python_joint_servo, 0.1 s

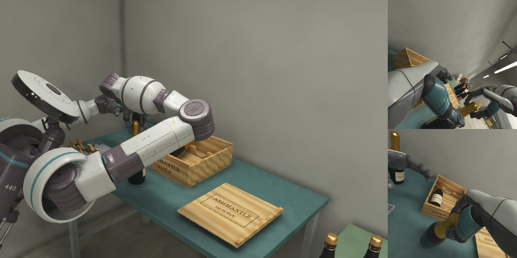R joints 150 26 -84 123 82 -104 106, 588 45 277, -1 0 -100, 97 -23 -1, 27, tips 21 32 154, 30 83 156, 6 75 155. L joints 85 61 -38 99 153 -59 20, 687 211 283, -51 -86 0, -86 51 0, 108, tips 21 6 153, 30 -123 155, 6 -122 155. Torso joints 279. Base. Camera -406 -1176 930, 69 61 -38, 67 -74 4
right.servo_j([2.614, 0.456, -1.462, 2.146, 1.429, -1.820, 1.858])
right.gripper.move(0.027)
right.move_thumb(0.021, 0.032, 0.154)
right.move_index(0.030, 0.083, 0.156)
right.move_middle(0.006, 0.075, 0.155)
left.servo_j([1.490, 1.071, -0.664, 1.728, 2.669, -1.028, 0.341])
left.gripper.move(0.108)
left.move_thumb(0.021, 0.006, 0.153)
left.move_index(0.030, -0.123, 0.155)
left.move_middle(0.006, -0.122, 0.155)
torso.move(0.279)
base.move(0.000, 0.000, 0.000)

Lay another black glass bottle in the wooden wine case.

right.servo_j([2.614, 0.456, -1.462, 2.147, 1.429, -1.820, 1.858])
right.gripper.move(0.010)
right.move_thumb(0.024, 0.053, 0.147)
right.move_index(0.030, 0.066, 0.150)
right.move_middle(0.006, 0.075, 0.152)
